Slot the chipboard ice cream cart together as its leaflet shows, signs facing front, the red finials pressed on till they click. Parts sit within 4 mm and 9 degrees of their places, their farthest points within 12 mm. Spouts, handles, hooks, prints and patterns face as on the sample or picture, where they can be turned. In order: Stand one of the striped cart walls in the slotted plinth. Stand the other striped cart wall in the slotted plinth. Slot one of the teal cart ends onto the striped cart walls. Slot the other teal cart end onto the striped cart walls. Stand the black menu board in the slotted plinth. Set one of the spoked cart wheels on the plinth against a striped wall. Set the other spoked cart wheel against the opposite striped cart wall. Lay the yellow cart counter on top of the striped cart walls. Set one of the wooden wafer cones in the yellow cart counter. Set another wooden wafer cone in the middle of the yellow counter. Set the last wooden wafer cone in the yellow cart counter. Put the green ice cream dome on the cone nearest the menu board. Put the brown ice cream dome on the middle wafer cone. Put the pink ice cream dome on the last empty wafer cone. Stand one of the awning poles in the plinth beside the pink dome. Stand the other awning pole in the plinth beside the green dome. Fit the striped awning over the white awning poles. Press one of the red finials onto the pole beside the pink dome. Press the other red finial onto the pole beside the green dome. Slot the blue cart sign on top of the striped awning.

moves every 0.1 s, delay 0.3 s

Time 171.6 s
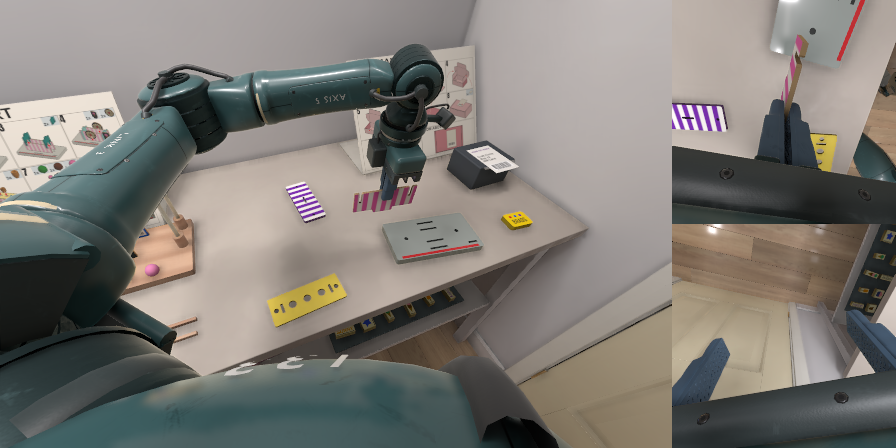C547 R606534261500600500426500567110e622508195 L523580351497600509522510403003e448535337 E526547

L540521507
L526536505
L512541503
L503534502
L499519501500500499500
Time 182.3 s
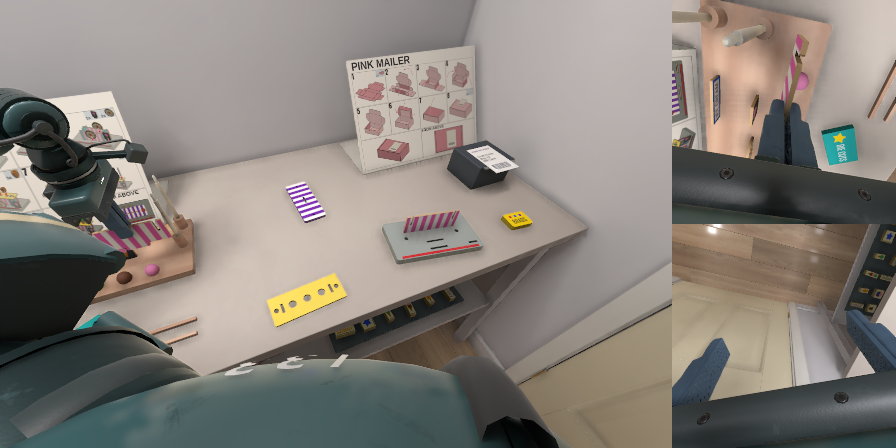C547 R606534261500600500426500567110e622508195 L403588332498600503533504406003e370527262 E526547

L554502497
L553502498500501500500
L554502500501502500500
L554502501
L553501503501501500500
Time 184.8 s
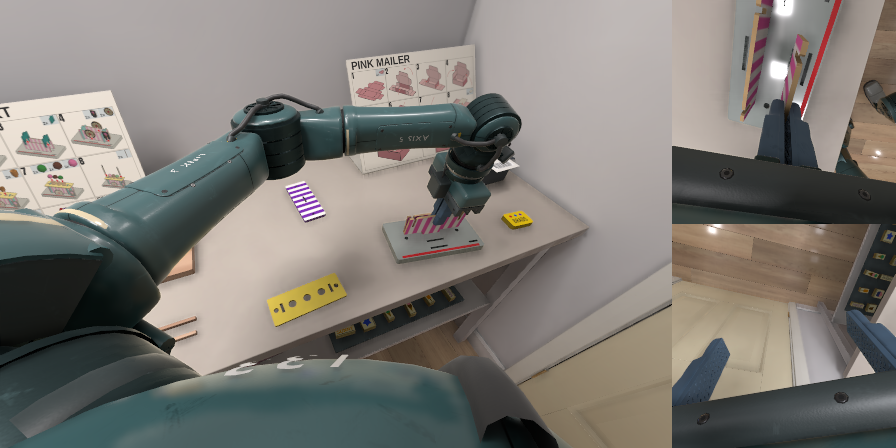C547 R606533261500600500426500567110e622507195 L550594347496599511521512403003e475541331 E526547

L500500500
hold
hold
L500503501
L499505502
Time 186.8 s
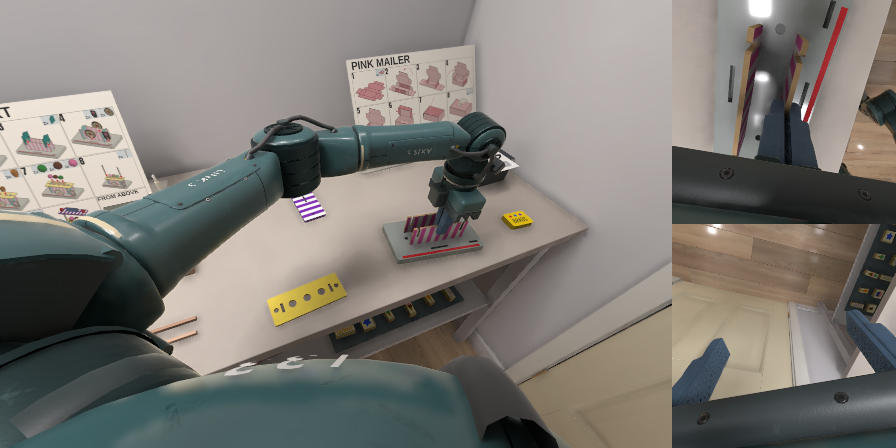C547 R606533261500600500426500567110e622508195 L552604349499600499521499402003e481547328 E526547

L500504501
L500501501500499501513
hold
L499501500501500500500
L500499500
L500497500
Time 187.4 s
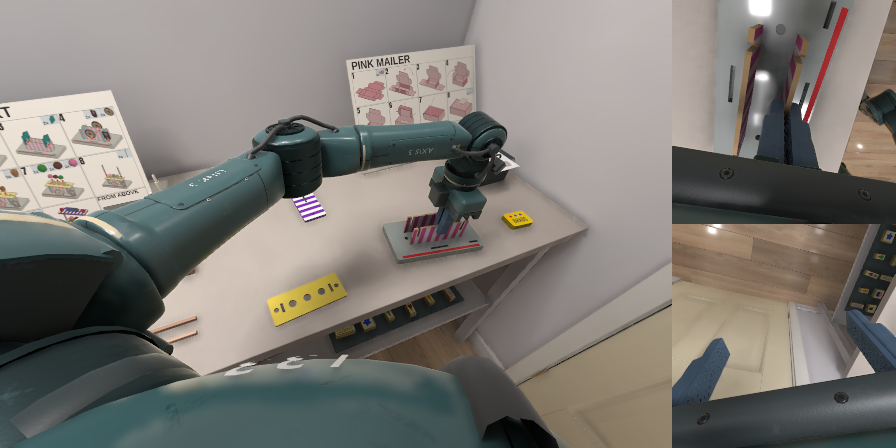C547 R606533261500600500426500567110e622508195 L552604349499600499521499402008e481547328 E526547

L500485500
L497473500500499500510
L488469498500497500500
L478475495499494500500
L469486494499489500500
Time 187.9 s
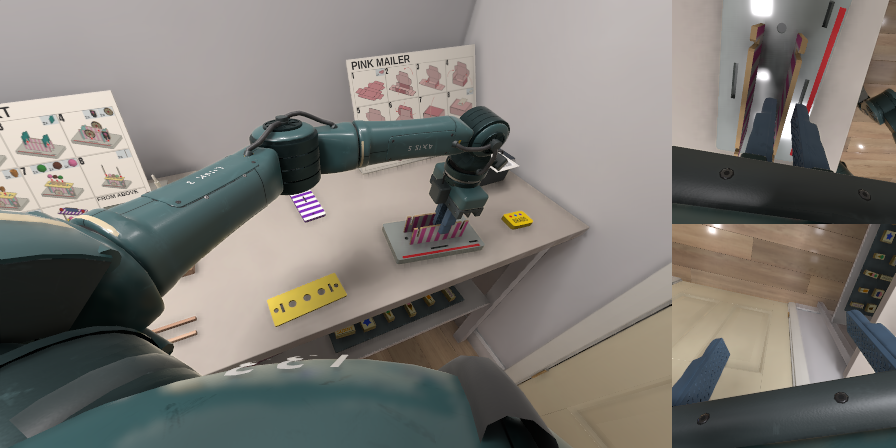C547 R606533261500600500426500567110e622507195 L552600349499600499521500402016e480546328 E526547

L463496493500484501500
L458500492500481501500
L454500491499481500500
L452500491499481500500
L452500491499481500500
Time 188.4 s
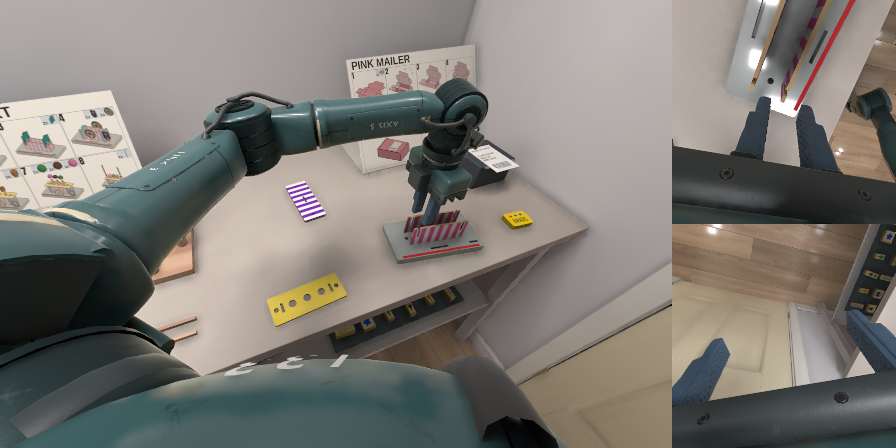C547 R606533261500600500426500567110e622507195 L537591346499600500540500408026e466542334 E526547

L453501491499482501500
L452501491499482501500
L452500491499481500500
L452500492499481500500
L453500492499481501500
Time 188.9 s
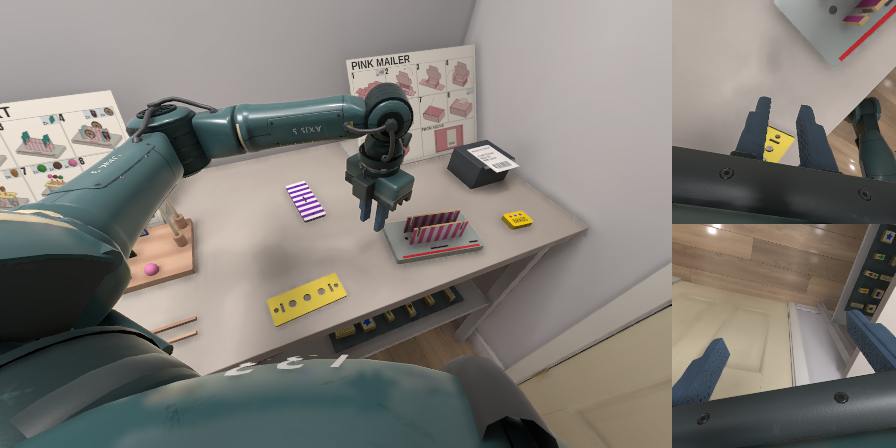C547 R606533261500600500426500567110e622508195 L511591342499600499569500428026e440544336 E526547

L452500491499481501500
L453499491500482500500
L453500491500482500500
L453500492499481501500
L453500492499481501500
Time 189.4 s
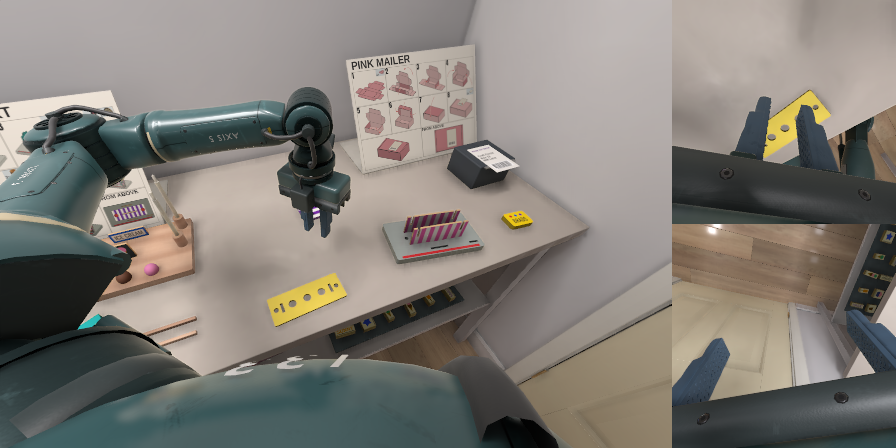C547 R606533261500600500426500567110e622507195 L485590337500600499590500457026e413544328 E526547

L453500491500481500500
L453499491500481500500
L453499492499482500500
L453500492499482501500
L453500492500482501500
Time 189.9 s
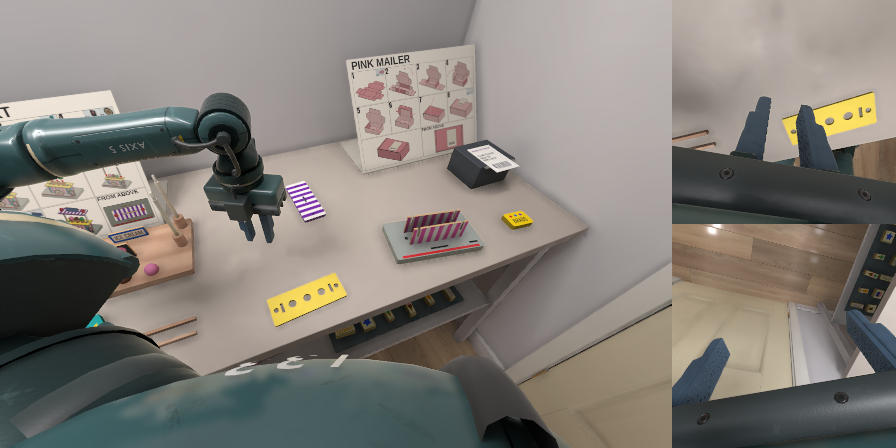C547 R606533261500600500426500567110e622507195 L459590332500600499600499492026e390539311 E526547

L453500492500481500500
L454500492500481500500
L453500492500481501500
L453500493500482500500e492487454
L453500493500482500500
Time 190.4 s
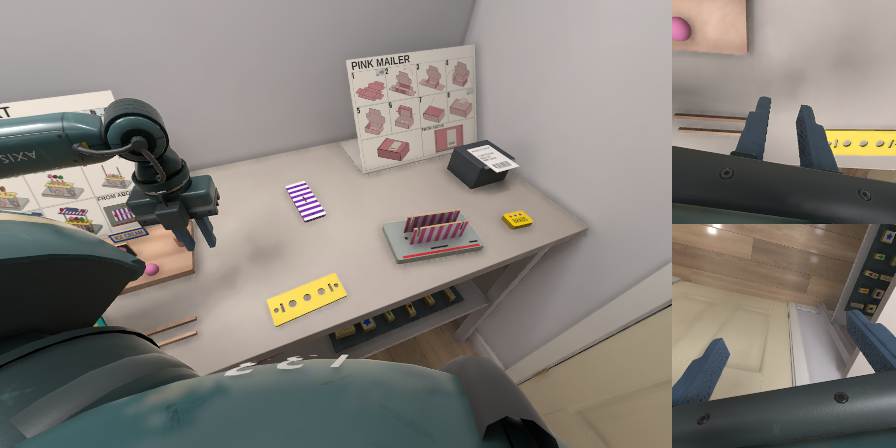C547 R606533261500600500426500567110e622507195 L433590328501600499596500527026e374529285 E526547

L453500493500481500500
L453500492499481501500
L452500492500481501500e502494468
L452500492500482501500
L452500493500482500500
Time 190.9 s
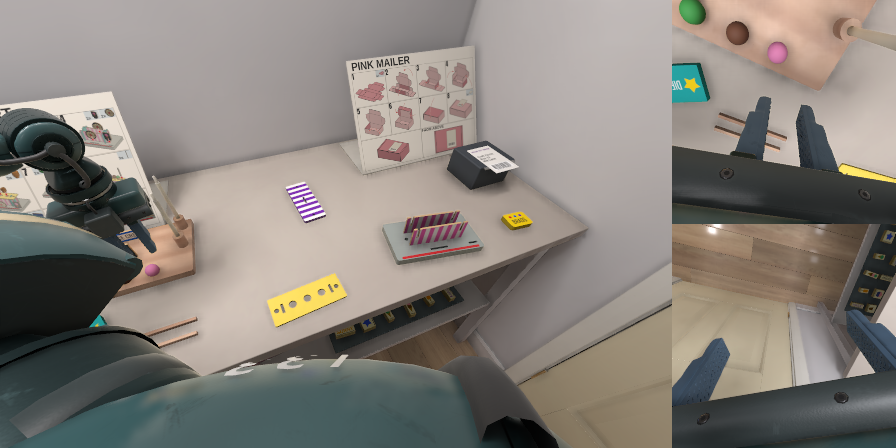C547 R606534261500600500426500567110e622508195 L407591323501600499581500559026e371521261 E526547

L453500493500481500500
L452500493500481501500e503498485
L453500492500482501500e502501489
L453500492500482500500e501502493
L452500492500481500500e501500495
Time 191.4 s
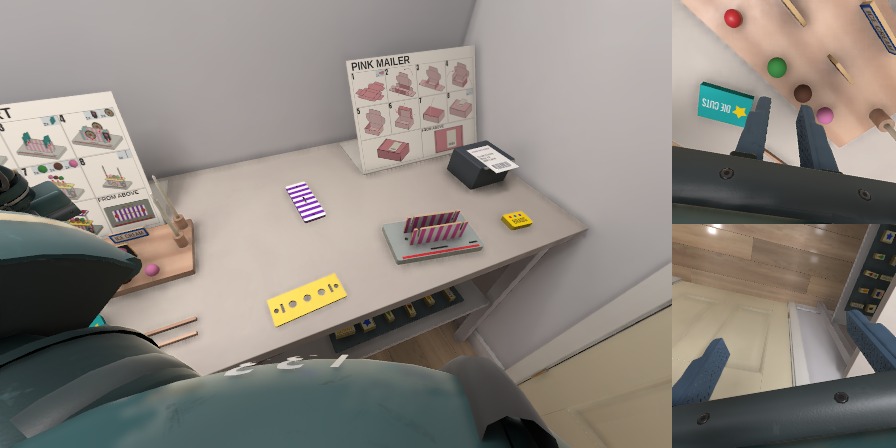C547 R606534261500600500426500567110e622508195 L380590319501600500555500583026e372518247 E526547

L452500492500481501500e500501499
L451499493500481501500e499503502
L452499493500482501500e498504506
L452500492499482501500e498504508
L452500492500481501500e497505511
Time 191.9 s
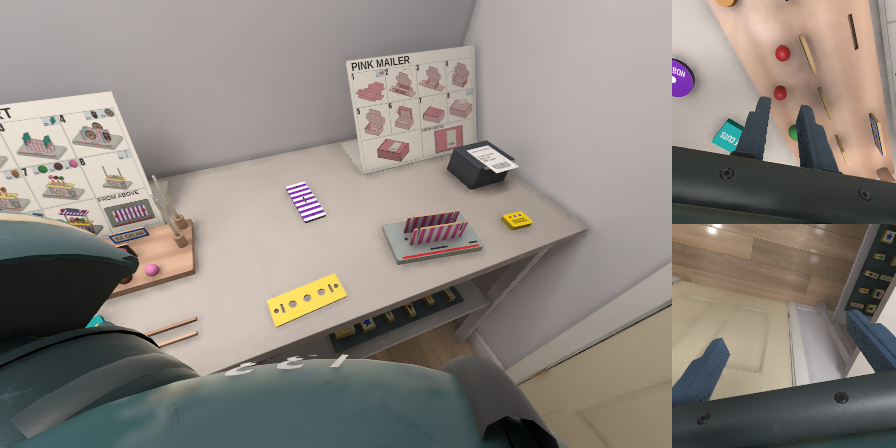C547 R606534261500600500426500567110e622508195 L354590314501600500523500597026e373519243 E526547

L451500493500481501500e497505515
L452500492500482501500e495508520
L453500493500482501500
L462501494500483501500
L471503495500485501500
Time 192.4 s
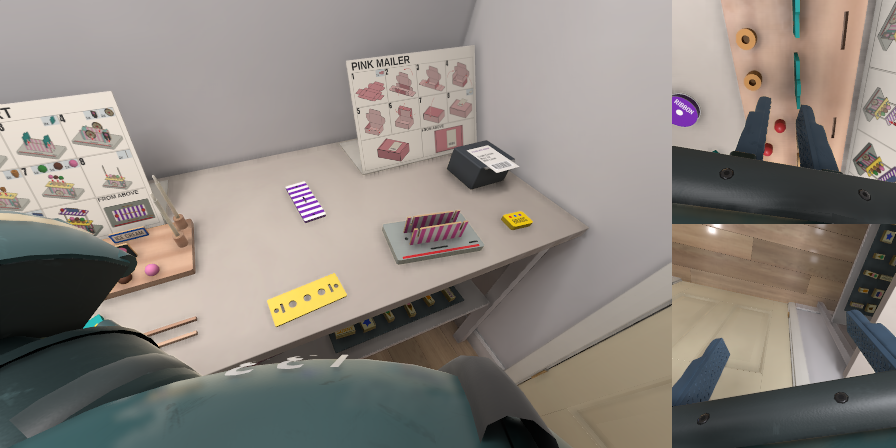C547 R606533261500600500426500567110e622508195 L328590309501600500488500599026e372521248 E526547

L479512497500491501500
L483520498
L490514499
L497504500
L500500500
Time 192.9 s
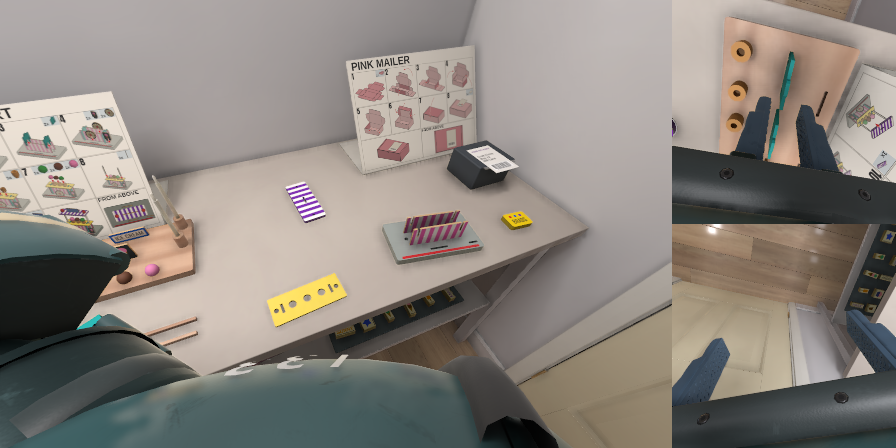C547 R606534261500600500426500567110e622508195 L312594306501600501463500593026e370526260 E526547

hold
hold
hold
L501509499500500500489
L502518499
L502519500500499500500
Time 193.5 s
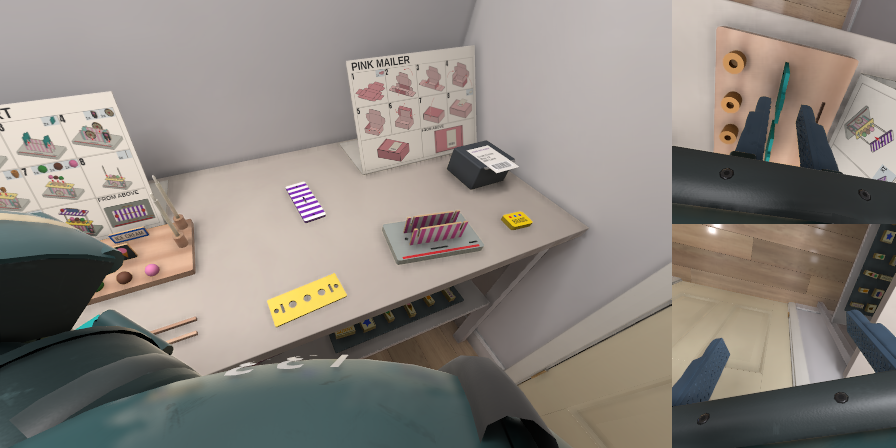C547 R606534261500600500426500567110e623508195 L310596306500600500464500593026e370529262 E526547

L501514500
L501507500
hold
hold
L499500499500500500485
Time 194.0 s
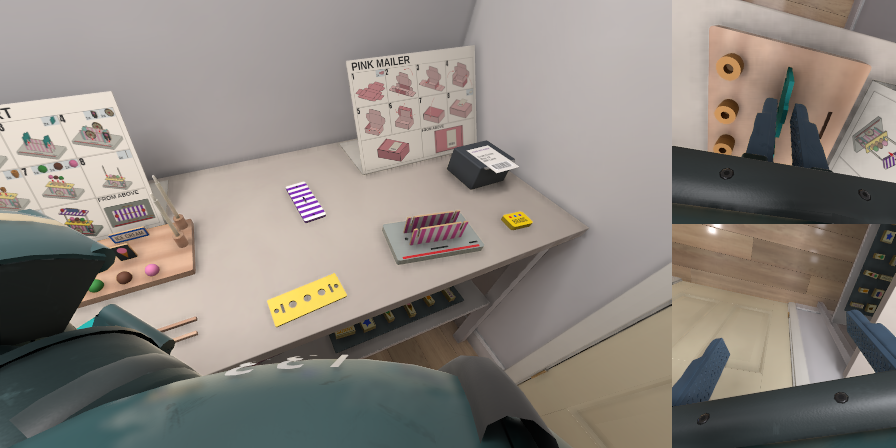C547 R606534261500600500426500567110e623508195 L311603306500600500463500593015e370531263 E526547

hold
hold
hold
hold
hold
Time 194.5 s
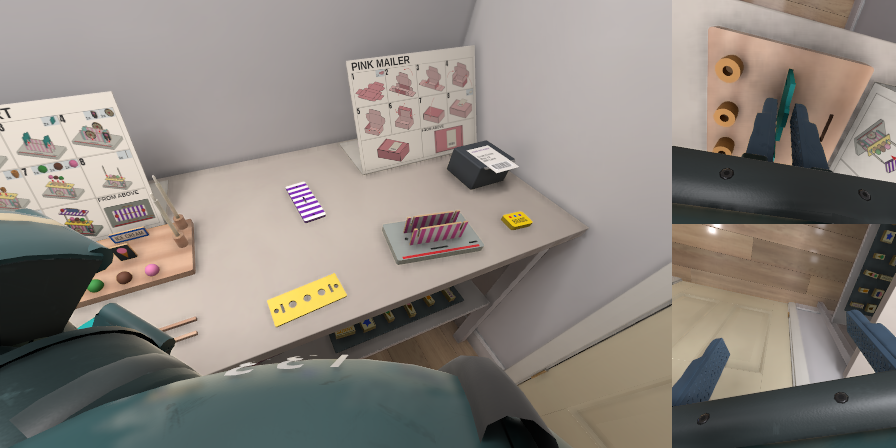C547 R606534261500600500426500567110e622508195 L310604306500600500463500593015e370532263 E526547

L500498500
L500487500
L501474499
L507463497e501482484
L514459496e502479477
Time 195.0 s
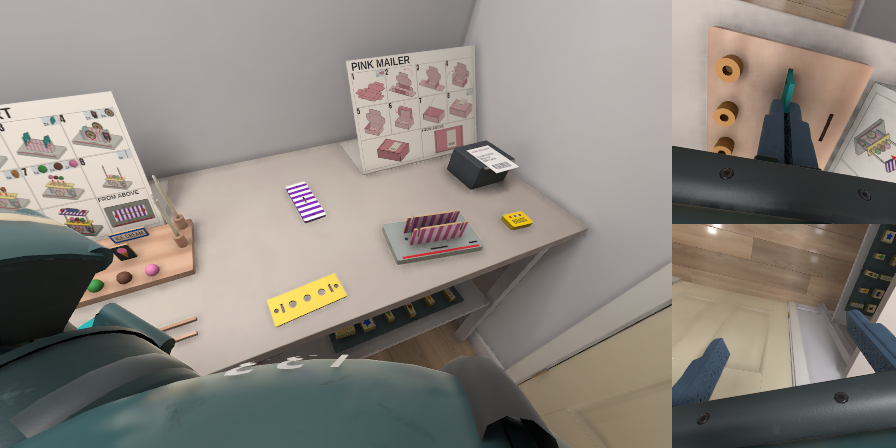C547 R606534261500600500426500567110e622508195 L311604306500600500463500593003e370532263 E526547

L518467494e503481475
L519481494
L512492496
hold
hold
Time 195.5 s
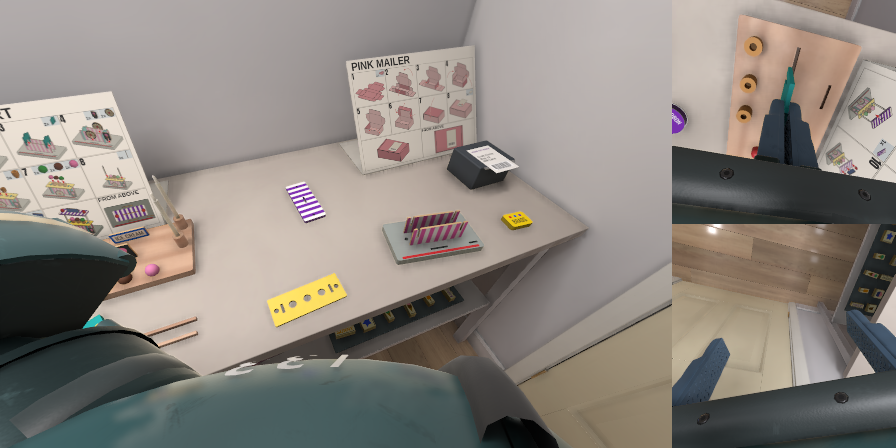C547 R606534261500600500426500567110e622508195 L315586304499600500463499593003e371522254 E526547

hold
B500499500
B504495503
B512488509
B520480515
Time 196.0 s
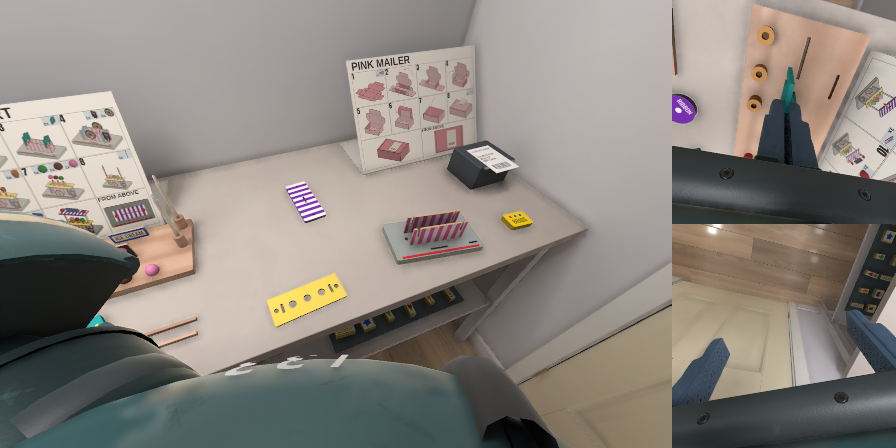C547 R606534261500600500426500567110e622508195 L319584303500600500463500593003e371520250 E526547

B525474518
B526472519
B524474518
B520479514
B513487509
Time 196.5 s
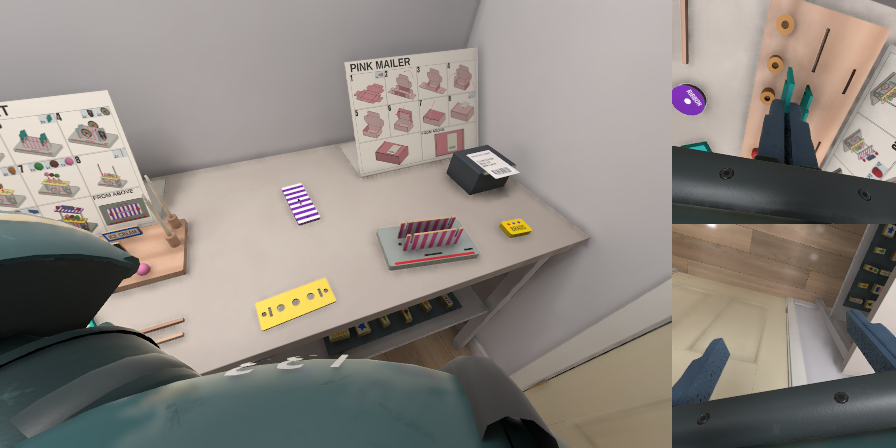C547 R606533261500600500426500567110e623508195 L319584303500600500463500593003e372520250 E526547

hold
hold
hold
hold
hold
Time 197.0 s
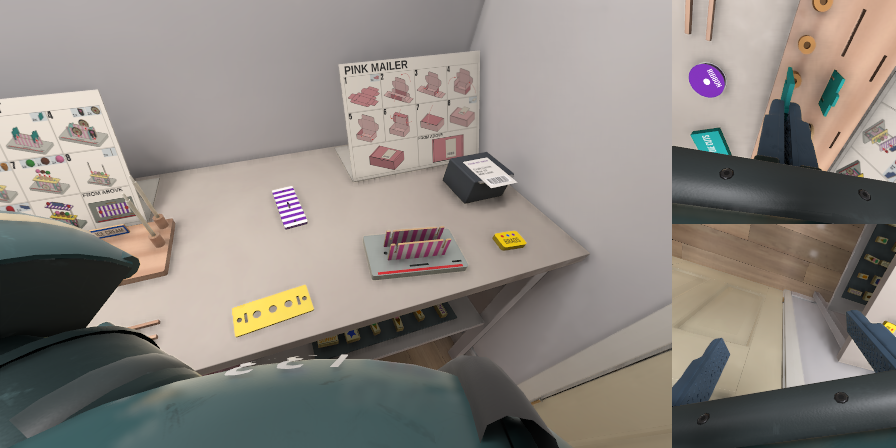C547 R606534261500600500426500567110e622508195 L318584303500600500463500593003e371520250 E526547

hold
hold
E502502
E511513
E520525
E522527
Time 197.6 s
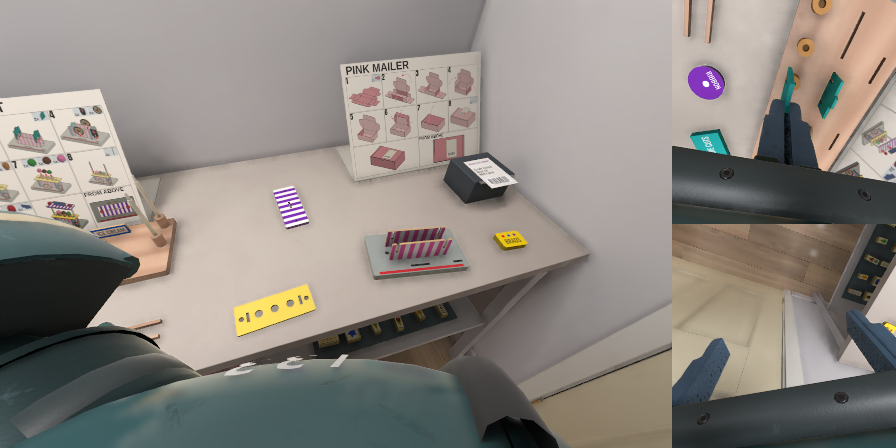C547 R606533261500600500426500567110e623508195 L318584303500600500463500593003e372520250 E526547

hold
hold
hold
hold
hold
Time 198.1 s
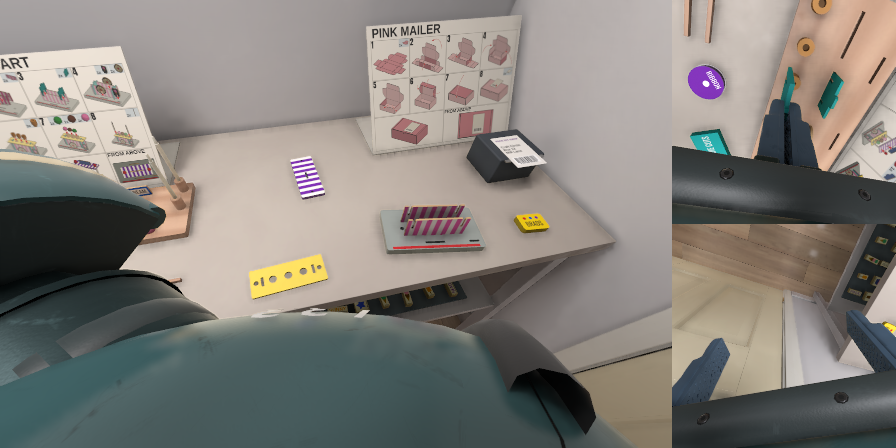C552 R608532254500600500432500573110e619506187 L325582319500600500470500596003e373518262 E530552

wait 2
L513500501500502500500
L527500502500504500500
L539499503500508500500
L547499503500511499500
L553499503500512499500e504493482
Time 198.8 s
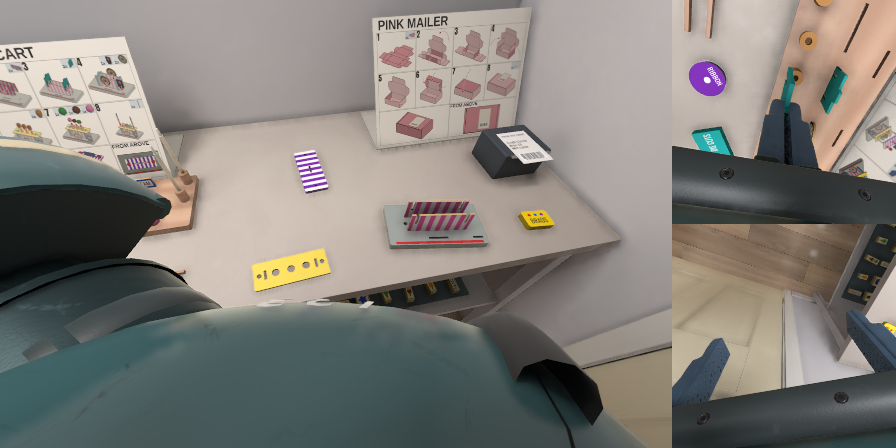C553 R608531254500600500432500574110e619506186 L329582321500600500473500596003e374518262 E531553

L555499504500512499500e503496485
L556499504500513499500e503495490
L556499504500513499500e503493494
L556499504500512499500e502495498
L556499504500512499500e500498502
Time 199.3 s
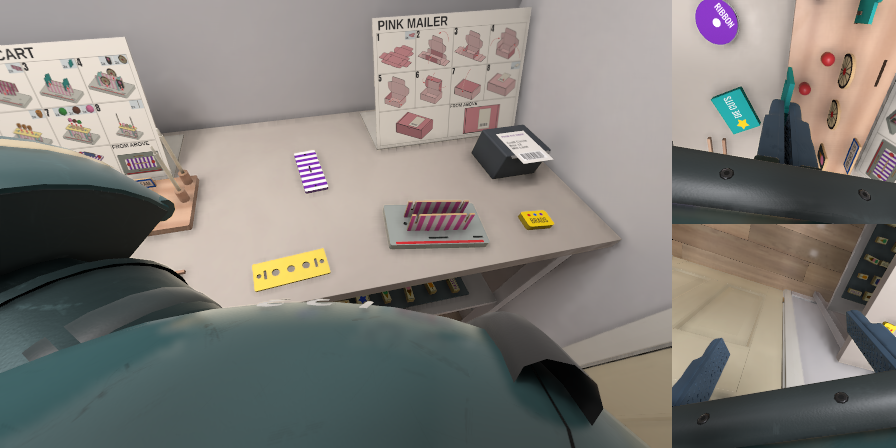C553 R608532254500600500432500574110e619506186 L356582323499600500494500600003e376513252 E531553

L555499504500512499500e499499507
L555499504500512499500e498500510
L555499504499512500500e497501516
L555499504499513500500
L555499504500513499500
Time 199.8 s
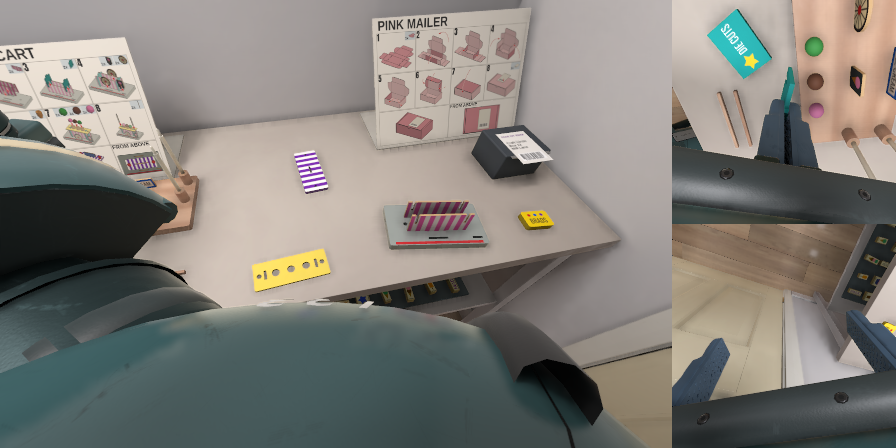C553 R608532254500600500432500574110e619506186 L386581326500600500517500599003e377511252 E531553

L554499503500512499500
L554499503500512500500
L555499504500512500500e499515545
L554499504499512499500
L554499505500512499500
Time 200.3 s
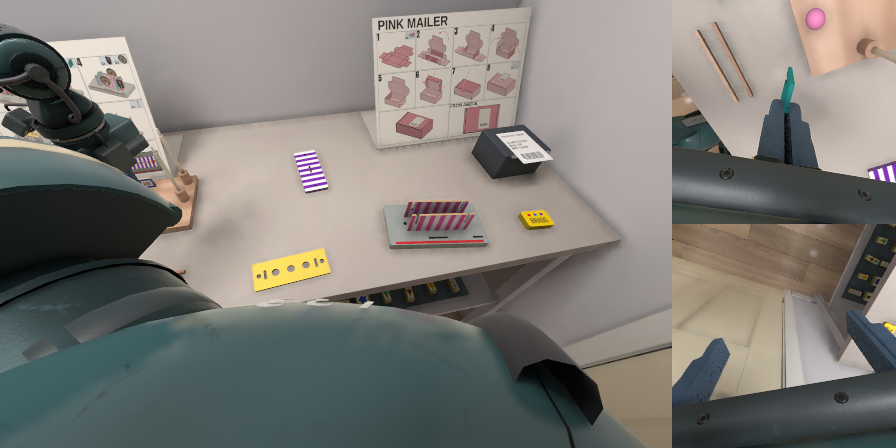C553 R608531254500600500432500574110e619506186 L416580328499600500540500592003e375511265 E531553

L554499505500513500500
L554499504500513500500
L554499504500512500500
L555499505500512500500
L555499505500512500500
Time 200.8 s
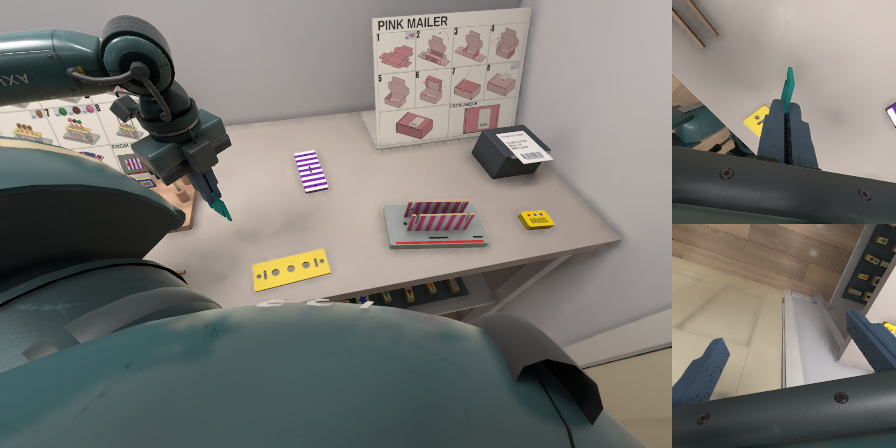C553 R608532254500600500432500574110e619506186 L446580331499600500560501580003e378522293 E531553

L555499505500513500500e553528549
L555500505500513499500
L556499504500512499500e557511535
L555499503500512500500e555498530
L554499505501512500500e553492524
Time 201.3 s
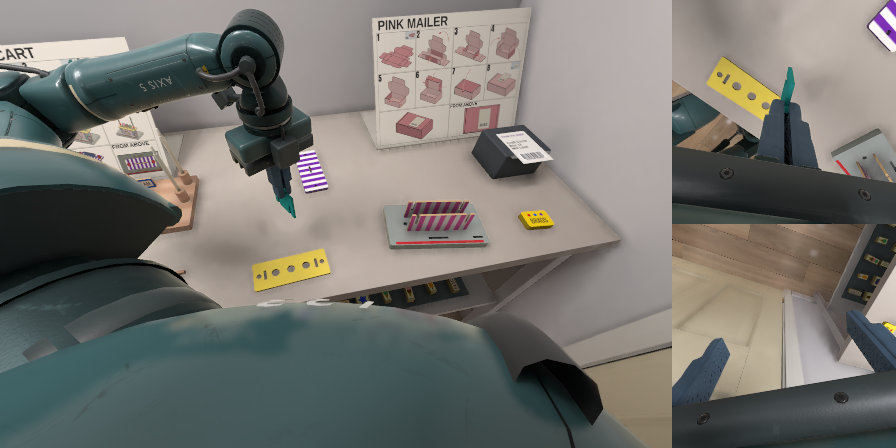C553 R608532254500600500432500574110e619506186 L477579333499600499577501564003e401541325 E531553

L554499505501512499500e551490518
L555500505500512499500e553490513
L555500505500513499500e552493509
L555499505500513499500
L556499505500512499500
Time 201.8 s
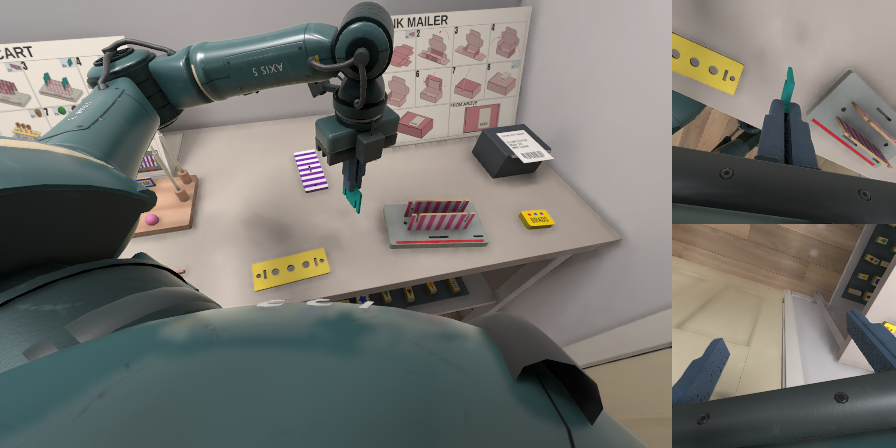C553 R608531254500600500432500574110e619506186 L507579336499600500589501545003e431540340 E531553

L556499505501512499500
L555500505501512499500
L554499505500512499500
L550500505500513499500
L545503505500513499500
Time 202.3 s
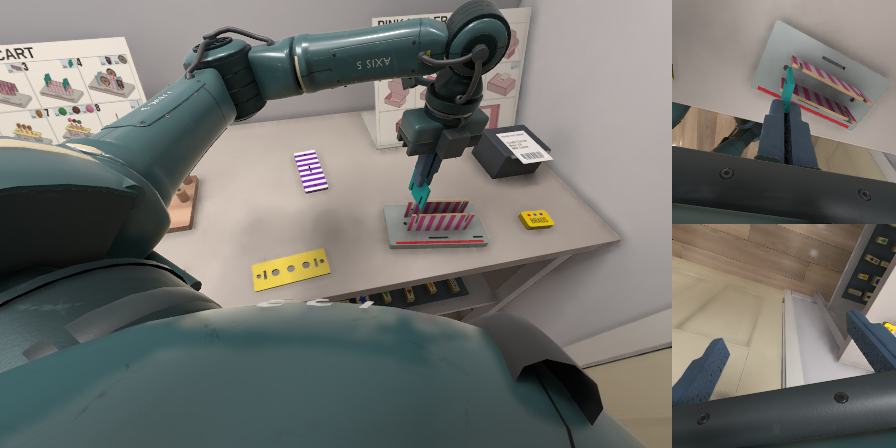C553 R608531254500600500432500574110e619506186 L537578338498600500597502523003e461538342 E531553

L533512504501508499500
L521520502
L509516502
L503506501
hold
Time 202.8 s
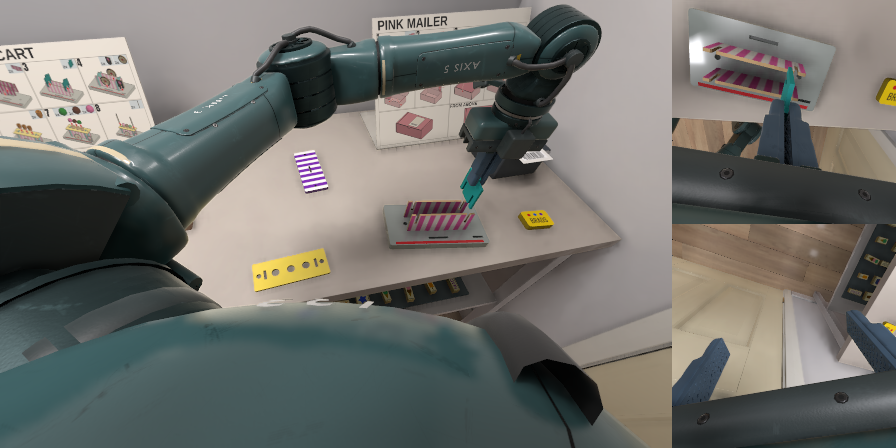C553 R608532254500600500432500574110e619506186 L560582340498600500600502504003e485535335 E531553

hold
L500504500499500500500
L500508499498500499500
L500511498
L500513499
L500514500
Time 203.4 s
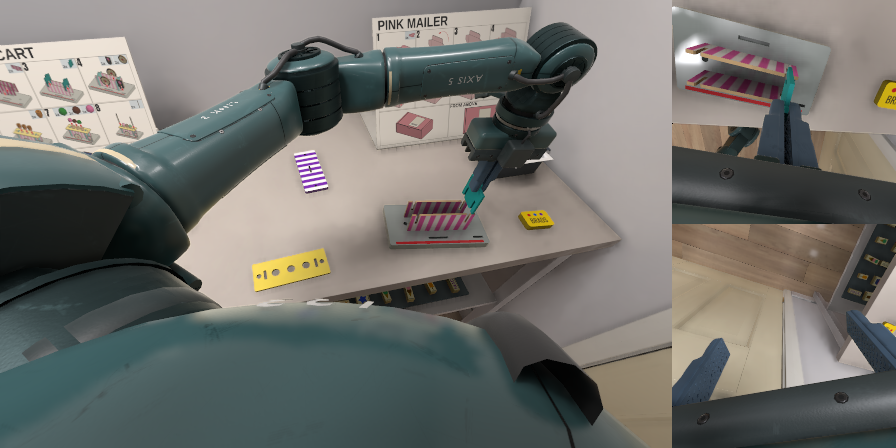C553 R608531254500600500432500574110e619506186 L561585340499600500600501504003e487537333 E531553

L500515500
L500513500
L500510500500501500500
L500511500
L500514499
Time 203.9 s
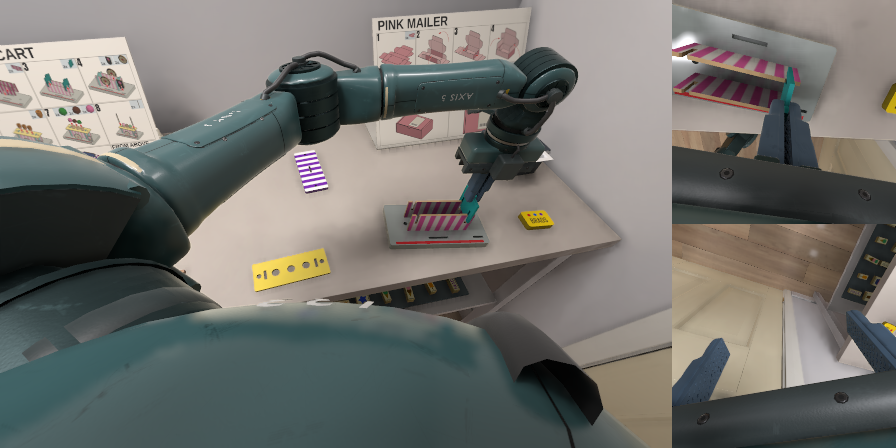C553 R608531254500600500432500574110e619506186 L562592340500600499600500504003e487541333 E531553

L500515500
L499513500
L499511500
L500509500
L500508500
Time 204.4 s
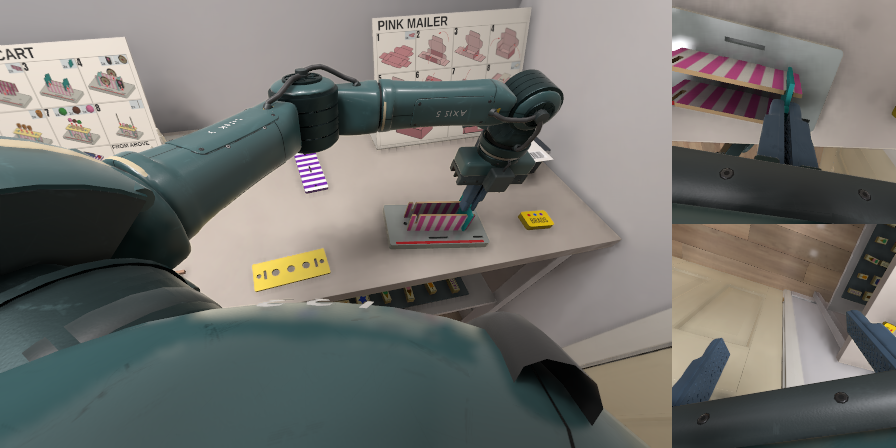C553 R608532254500600500432500574110e619506186 L562598340500600499600500504003e487544333 E531553

hold
hold
L500504500
L500501500499500500513
L500500500
hold
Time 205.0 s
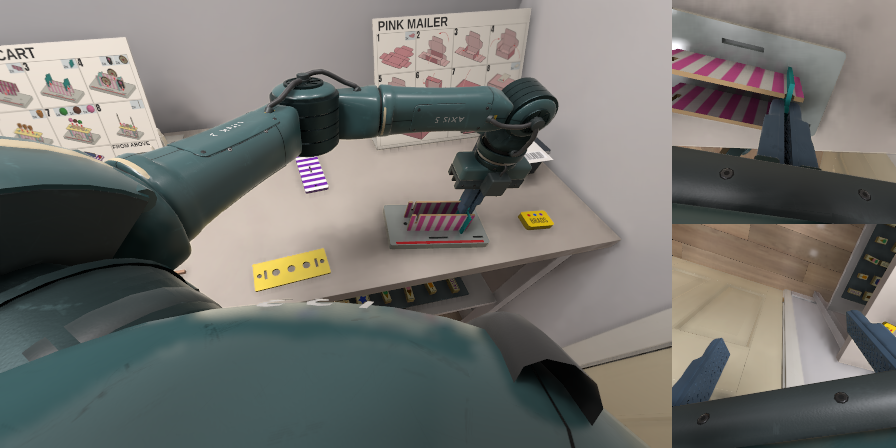C553 R608532254500600500432500574110e619506186 L562600340500600499600500503003e487545333 E531553

hold
L500497500
L499485500
L496472500500499500510
L484470500500496500500
